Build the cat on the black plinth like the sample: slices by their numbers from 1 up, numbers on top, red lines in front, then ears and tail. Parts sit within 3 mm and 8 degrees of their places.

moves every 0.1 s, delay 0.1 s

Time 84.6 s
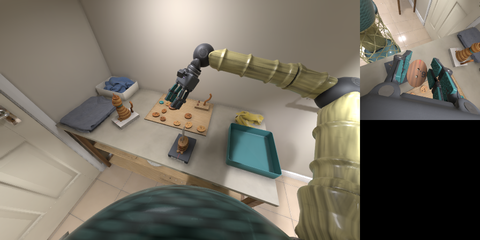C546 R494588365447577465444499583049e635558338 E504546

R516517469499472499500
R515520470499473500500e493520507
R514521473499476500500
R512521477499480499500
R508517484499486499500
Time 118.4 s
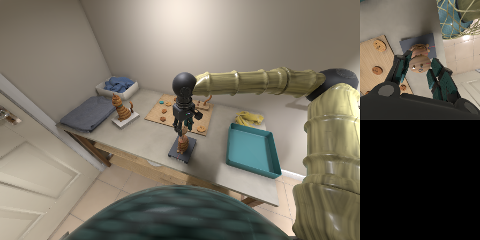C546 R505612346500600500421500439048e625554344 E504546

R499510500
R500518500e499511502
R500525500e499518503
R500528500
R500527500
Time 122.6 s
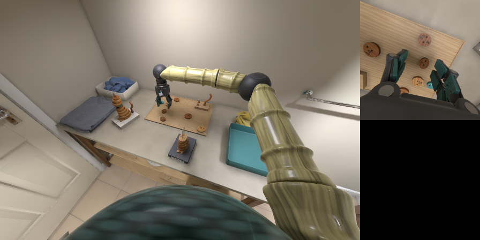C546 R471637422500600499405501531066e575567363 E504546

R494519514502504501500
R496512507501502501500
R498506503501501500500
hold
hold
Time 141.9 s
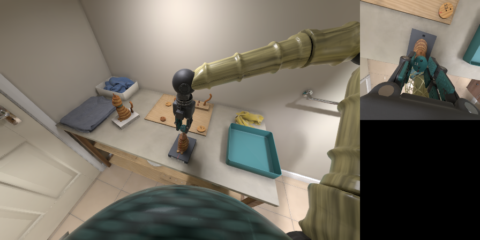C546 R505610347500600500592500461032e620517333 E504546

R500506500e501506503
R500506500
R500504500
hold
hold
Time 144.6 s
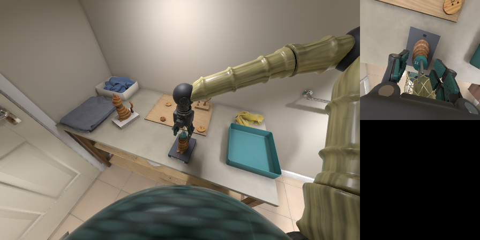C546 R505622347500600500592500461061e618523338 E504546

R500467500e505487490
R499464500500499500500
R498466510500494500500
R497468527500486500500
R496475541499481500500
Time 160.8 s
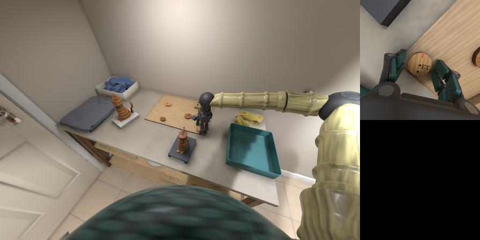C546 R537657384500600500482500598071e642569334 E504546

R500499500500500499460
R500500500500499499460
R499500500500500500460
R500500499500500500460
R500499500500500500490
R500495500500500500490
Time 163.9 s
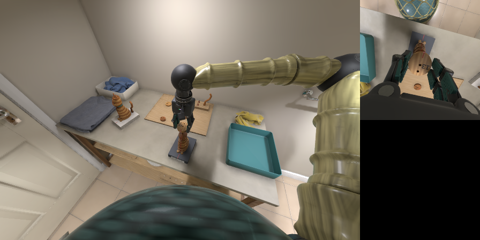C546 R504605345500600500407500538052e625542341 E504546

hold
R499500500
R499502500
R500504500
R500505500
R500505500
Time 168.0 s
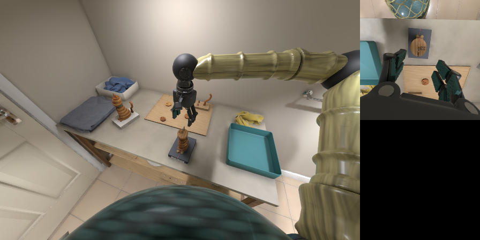C546 R506599354500600500421500561073e625539340 E504546

R506503540501525500500
R507508541501525499500e498504503
R507512542501526500500
R507516543501526500500
R507521543501525500500
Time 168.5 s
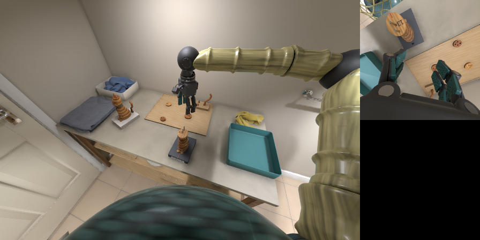C546 R509602376500600499459500591073e624539341 E504546

R507526543501525500500
R507530541501524500500e492514509
R506533538501522500500e492518510
R506537535501520500500e492520510
R505540532501518500500e491520510
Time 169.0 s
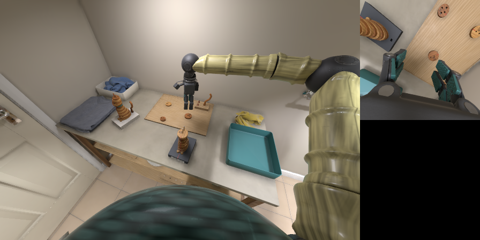C546 R513616399500600499503501600073e620546345 E504546

R504543528501515500500e490521510
R503545524501512500500e491522509
R503541517501509500500e493520507
R502535512501506500500e494518506
R500524507501504500500e496514504
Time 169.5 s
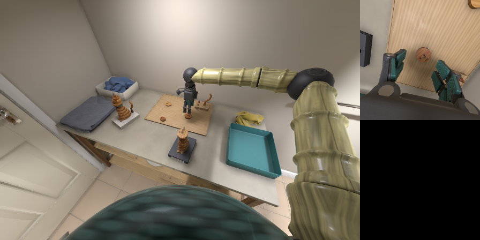C546 R515638413500600499530501595073e615557350 E504546

R500516503
R500508501501501500500
hold
hold
R500505500
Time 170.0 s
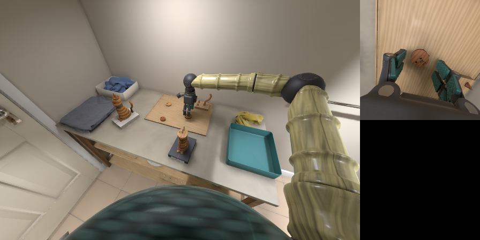C546 R515646415500600500534500594073e614561351 E504546

R500510500
R500518500
R499522500
R499520499
R500512499
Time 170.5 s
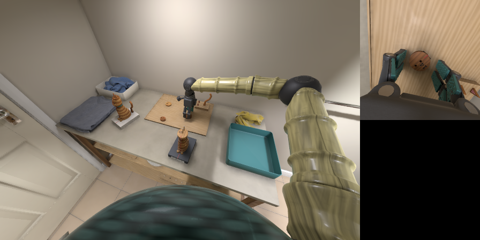C546 R516653416500600500534500594073e613565352 E504546

R500506499
hold
hold
hold
R500499500500500500460
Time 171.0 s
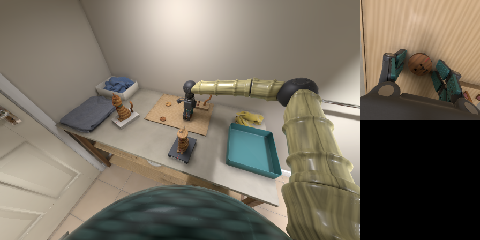C546 R516657415500600500534500594073e613566352 E504546

R500499500500500500460
R500500500500500500460
R499500500500500500460
R499500500500500500490
R500500500500500500490
R500497500500500500490
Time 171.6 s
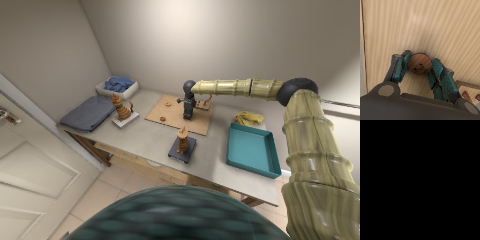C546 R515657415500600500534500594053e613566352 E504546

R500493500
R500483500500499500500
R499472499500498500500
R499461498500497500500
R499453497500495499500e503480496
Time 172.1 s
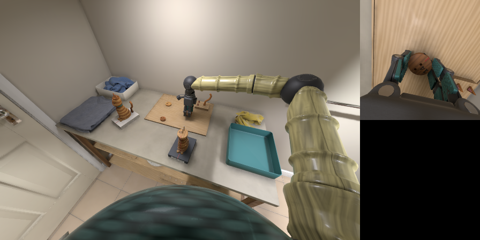C546 R515648415499600500532500595053e614562351 E504546

R499448496500492499500
R499448493499490500500
R498447489499488500500
R497448486499485500500
R496449483500482500500
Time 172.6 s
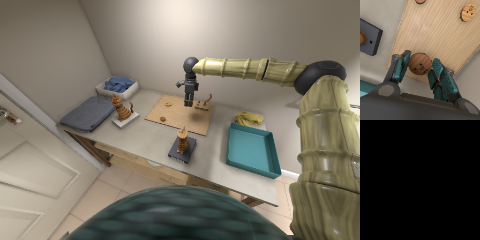C546 R515620411500600500514500599053e616550348 E504546

R496452478500479499500
R495456474499476499500e506484492
R495462471499474500500
R495470470499473500500
R494477469499473500500
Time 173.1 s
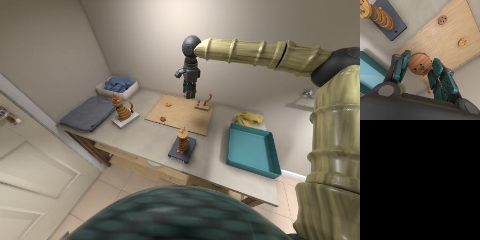C546 R513596398500600501471499596053e620539343 E504546

R493482468499473500500
R494487467499473500500
R494492466499473500500
R494496466499473500500e505504498
R494500466499473500500e503507500
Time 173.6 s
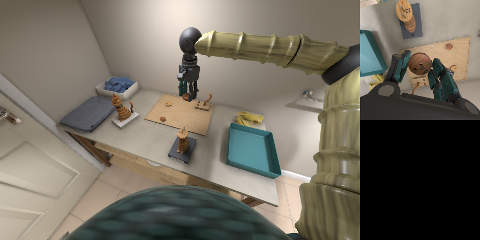C546 R510588380500600500428499569053e623536340 E504546

R494504466499473500500e504507500
R494508466500473500500e503506500
R493511465500473500500e502510502
R493516465499474500500
R494521465499474500500
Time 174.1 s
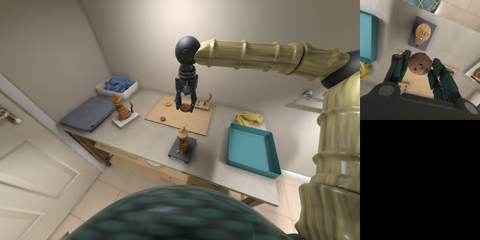C546 R507592361500600501403500525053e625539340 E504546

R494524468499476500500
R495526472500480500500
R496523480499486500500
R498516489499492500500
R499509494500496500500
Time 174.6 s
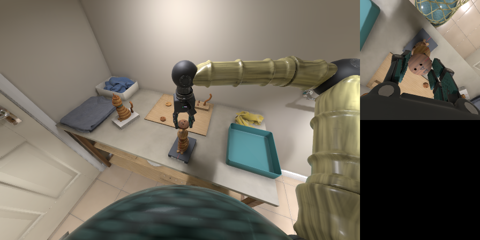C546 R505604347500600500401500488053e625546342 E504546

hold
hold
hold
hold
R499501500
R499502500
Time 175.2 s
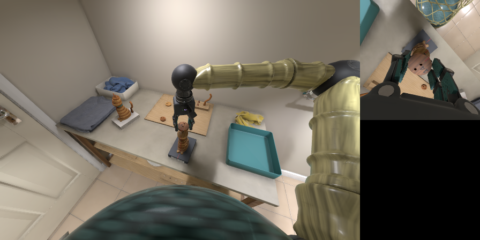C546 R505606346500600500401500486053e625547342 E504546

R499503501
R500504501
R500505500
R500506499
R500506499e499508502
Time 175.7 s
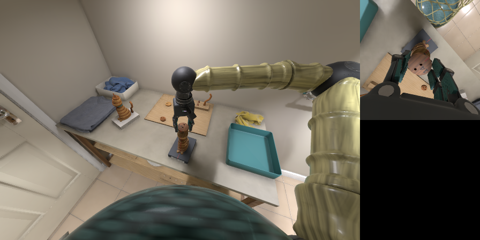C546 R504608346500600500401500486053e625548343 E504546

R500506500e499508502
R500506500e499505501
R499505500e501501500
R499505500e501501500
R500505500e499504501
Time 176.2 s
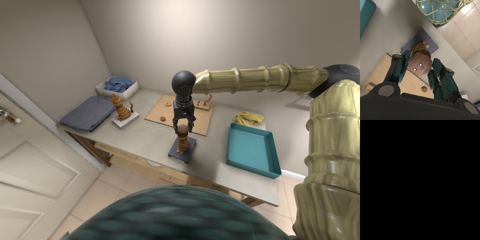C546 R505611346500600500401500486053e625550343 E504546

R500506500e500505501
R500505500
R500505499
R499505500
R499506500
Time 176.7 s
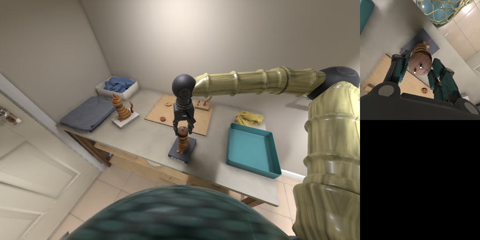C546 R505614346500600500401500486053e625552344 E504546

R500506500
R500504500
hold
hold
R499500500500500500518
hold
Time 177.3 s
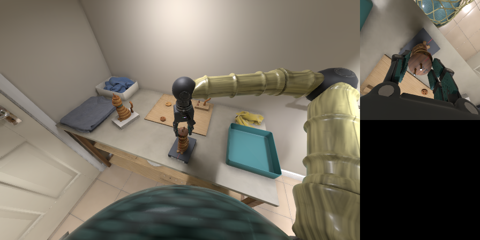C546 R505616346500600500401500486053e625553344 E504546

hold
hold
hold
R500496499
R500491500
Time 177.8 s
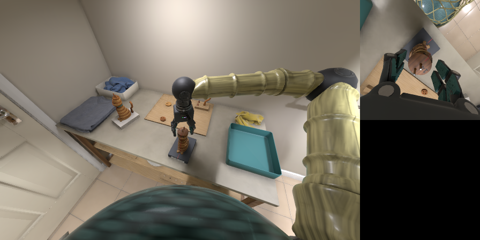C546 R504616346500600500401500486071e625553344 E504546

R500481500
R499471501
R496467513500502500500e495485499
R492470529499504500500e491489503
R488478543499505500500e484491507
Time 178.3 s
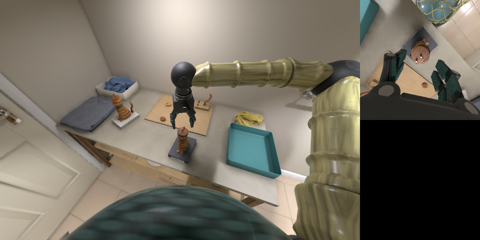C546 R503603350500600500401500488071e624547343 E504546

R486487549500505499500e479496511
R486495552501505500500
R486500553501505500500
R487505553501505500500
R485508552501504500500
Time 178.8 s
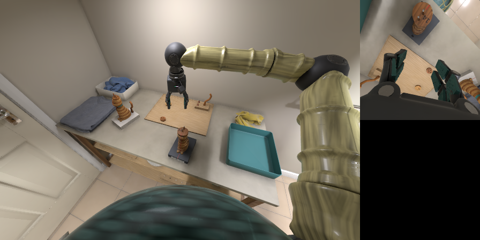C546 R496598377500600499400500498071e614545348 E504546

R484511552501504500500e474509514
R485512552501504500500e473512514
R486516551501505500500
R487519550502505500500
R487521549502504500500
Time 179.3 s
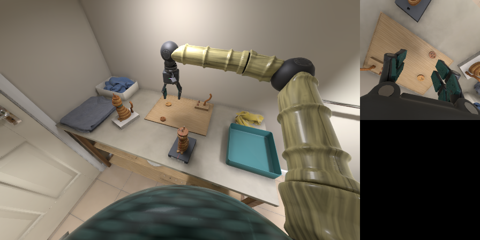C546 R488605405500600498400500506071e599550355 E504546

R486523547502503500500
R486527547501503500500
R488530545501504500500
R489534543502504500500
R489536540502503500500
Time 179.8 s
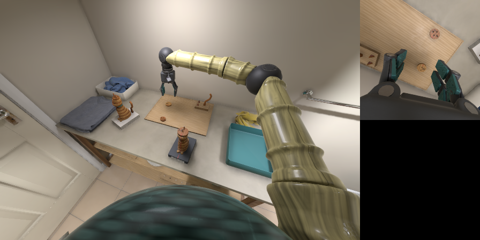C546 R481619431500600498401500513071e581558361 E504546

R489540536502503500500
R491542533502503500500
R493541527
R494537520501501500500
R496528512
